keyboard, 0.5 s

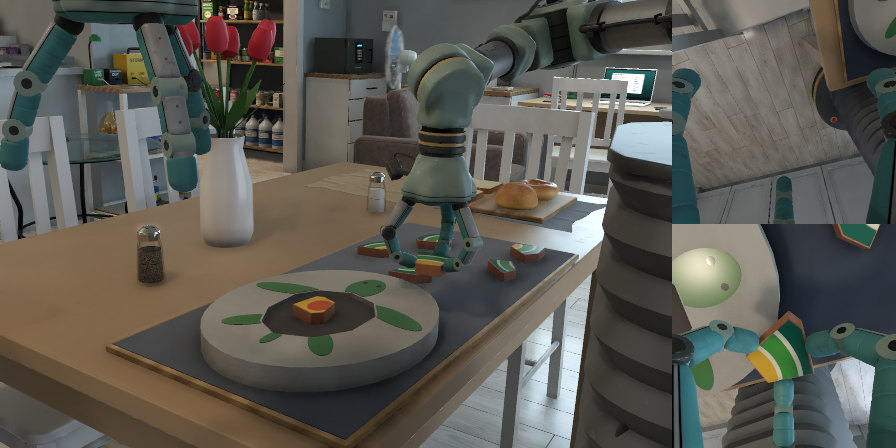R 136 287 860, 0 100 -1, 99 0 10, 42, tips 0 -31 134, 24 14 132, -25 14 132. L -143 83 489, 0 100 0, 40 0 92, 142, tips 0 82 147, 71 -41 147, -71 -41 147. Base. Camera 360, 1 26 97, 100 -2 0

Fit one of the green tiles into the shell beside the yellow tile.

R> a60 s53 e45 x15
